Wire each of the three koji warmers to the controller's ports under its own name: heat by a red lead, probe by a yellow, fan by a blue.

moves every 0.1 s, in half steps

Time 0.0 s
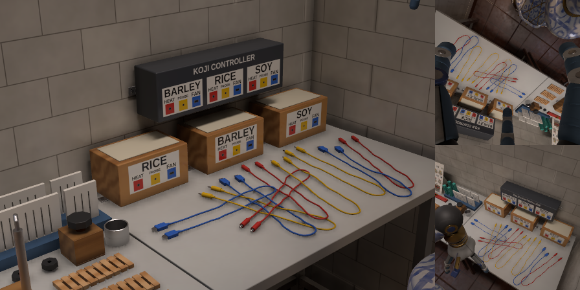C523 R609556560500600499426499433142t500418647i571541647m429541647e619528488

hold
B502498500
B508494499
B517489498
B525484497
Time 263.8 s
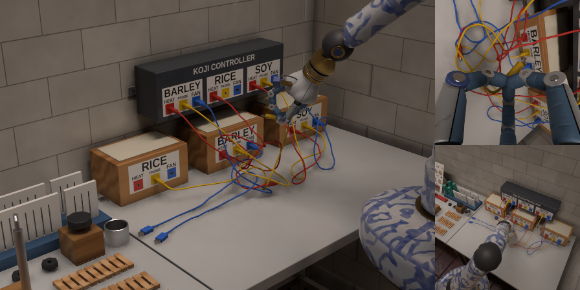C523 R530638628450581530510471595000t500491633i505503630m493506633e618538579

R463460583504540505500t500511492i490494492m514490487e437496499
R453476584505534503500e434512520
R442494582505526503500
R434510577503520502500
R432520571503516502500
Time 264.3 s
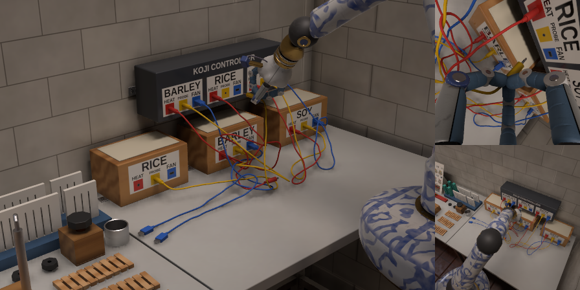C523 R516632653460579547541470586000t500491633i505503630m493506633e602543586

R445520555504510500500
R459516540503506499500
R480508521502504501500
Rt500508494i493496495m510492491
hold
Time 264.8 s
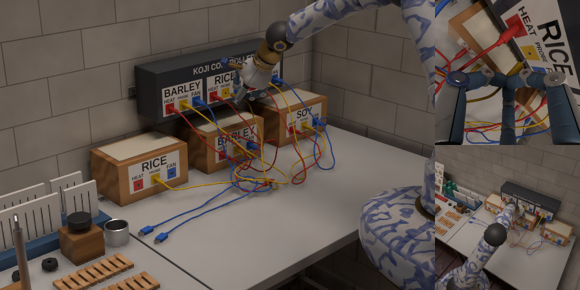C523 R507635662462578550546469583000t500491633i506503630m493506633e593550592

hold
hold
R495500504e500508507
R491500506500502500500e496510510
R491502511
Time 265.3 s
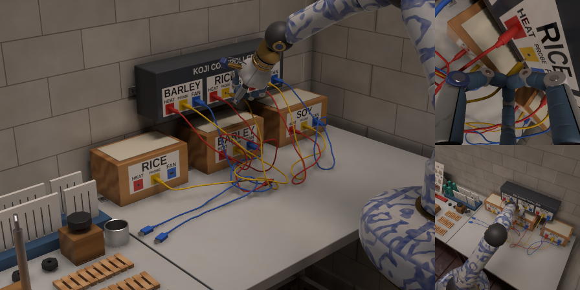C523 R507635663463578550546469583000t500491633i506503630m493506633e593552593

R491500511
R492500509
R493500507
hold
R498498503
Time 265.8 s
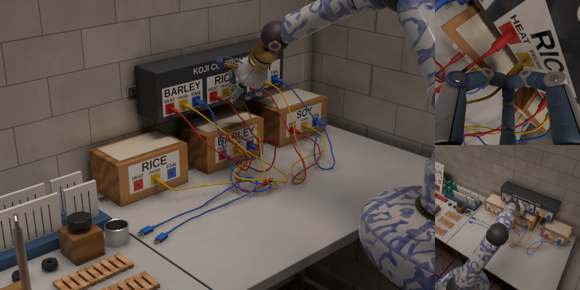C523 R505636665463578550547469583000t500491633i505503630m493506633e592553595

Rt500509494i492495494m511492490
R499500502t500510493i491495493m513491489
R499500502502500501500t500511492i490494492m514490488
R498500503509500505500
R497500505514500511500
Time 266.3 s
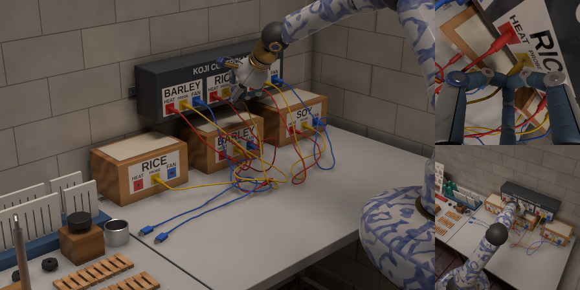C523 R505636665462576552547468582000t500491633i505503630m493506634e591553594

R494500506518500513500
R495500504516500512500t500510493i491495493m512491489
R493500503509498508500t500511492i490494492m514490488
R493500507
R492500514
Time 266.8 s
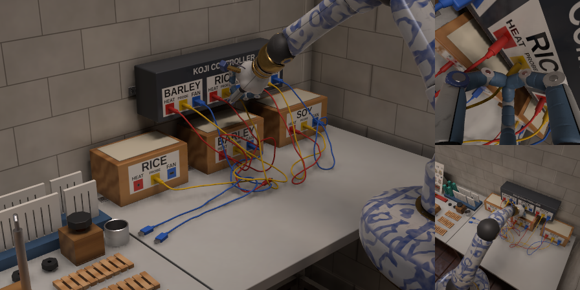C523 R504635666455567559550464579000t500491633i505503630m492506634e586549587

R489500514
R489502514
R490500513
R486500515
R484502518
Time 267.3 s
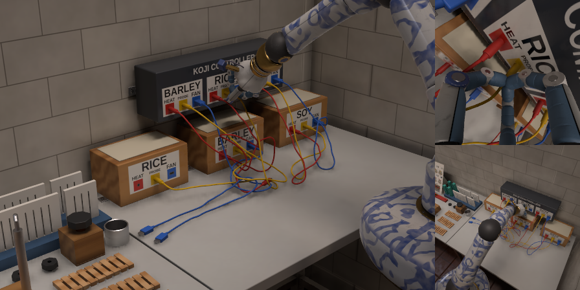C523 R503635667456567559549464579001t500490633i505502630m491505634e585551589

R483502520
R482502522
R497504505500500500500
R496504502
hold
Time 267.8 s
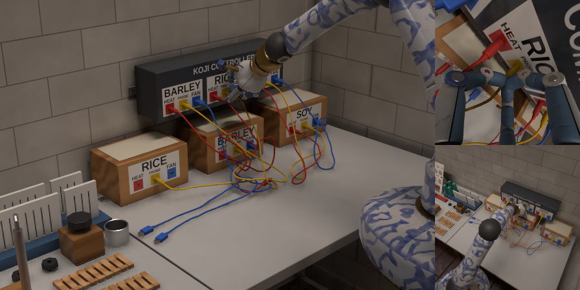C523 R503635668455567559549464579001t500490633i504502630m491505634e585550589

hold
Rm516491487
hold
R494502506
R495502504
R498502499
R502502497
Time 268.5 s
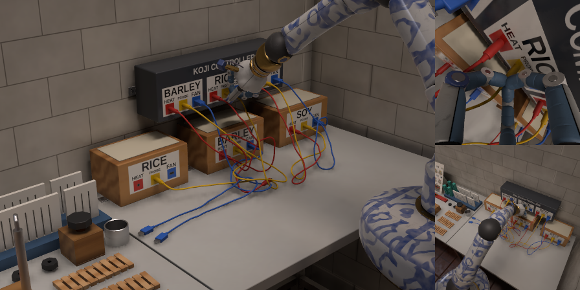C523 R503635667456567559549464579001t500491633i504503630m491506634e585550589

R505502491
R507500493t500510493i492495494m514491489
Rt500509494i493496495m512491490
Rt500510493i491495493m513490489
R502500497t500511492i490494492m514490487
Ri489494491
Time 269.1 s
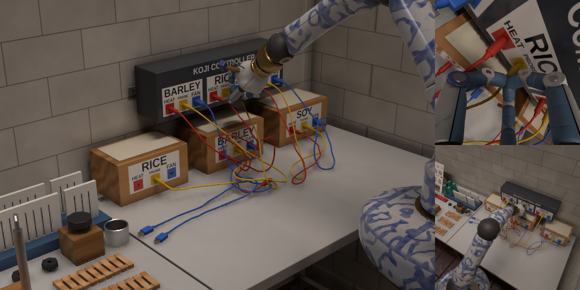C523 R503635666456567559549464579000t500492633i505503631m493507634e585549587

R500498500t500512492
Ri489493491
hold
Rm515489486
hold
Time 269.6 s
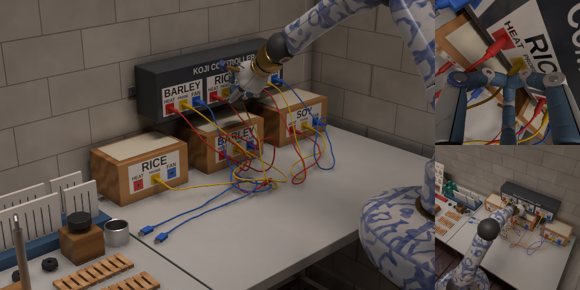C523 R503635666456568559549464579000t500492634i505503631m493507634e585549588

R501500498t500510492i490494491m514489487
R504500498t500504495i496497496m507493492
R505500496t500497498i504502500m498498497
Rt500494499i507504501m495501498
Rt500494500i507504502m494502499
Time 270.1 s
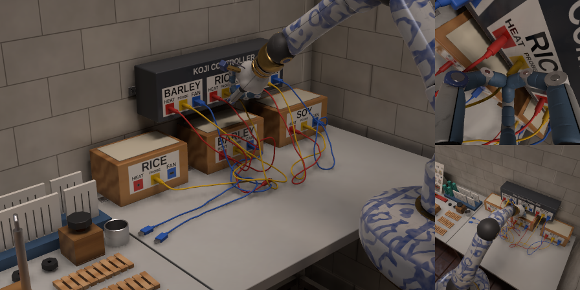C523 R504635666456567559549464579004t500489632i508504631m492505632e585549587

Rm494502501
Rm497501501
R500500500m499500500
hold
Rm501500500
R501500498
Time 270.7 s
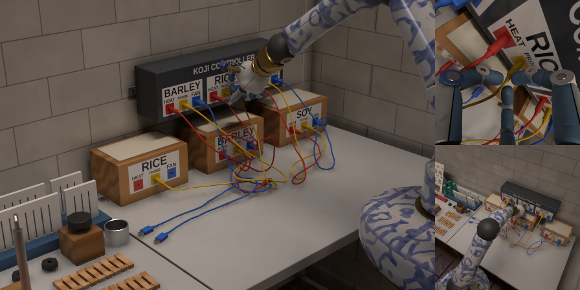C523 R504635666456568559549464579013t500485633i512507632m487507632e585549587

hold
hold
hold
R512492484497502498500t500497500i503502500m497502500
R527484465493504496500
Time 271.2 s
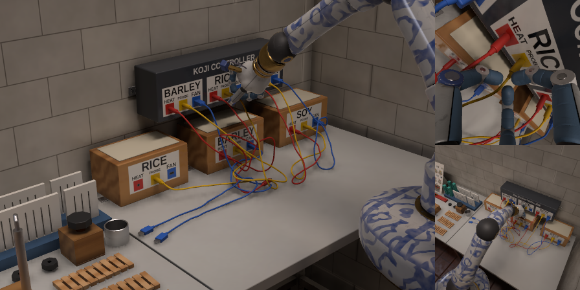C523 R505635664457569558550464579016t500484633i513508632m487508633e586548586

R540472443490506494500
R550470427485510491500
R551480414483520489500
R545496405483532489500
R528514405486546492500e486480451
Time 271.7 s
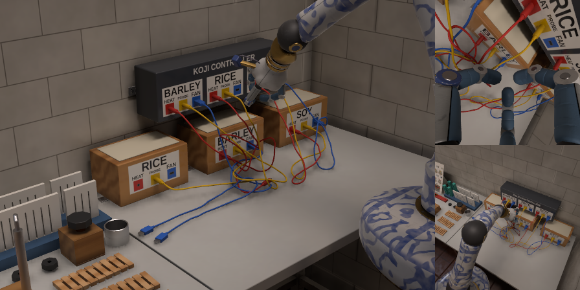C523 R518631643473578556562470573020t500482633i515509632m485509633e593537573

R518530410489556495500e470494469
R512538416490560496500e457506483
R507540420492560497500e452514494
R503536434494550499500e453516497
R503532450496540500500e449512480
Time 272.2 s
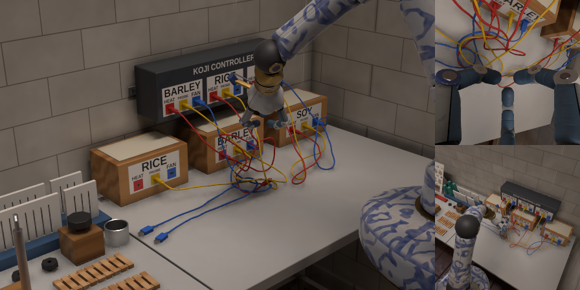C523 R522640623502582557589472537020t500482633i515509632m485509633e583538568

R505532458497534498500e437508447
R501534461497534498500e422512421
R493548465496538500500e405528413
R489566472497540501500e397550422
R484580483500538500500e396570440
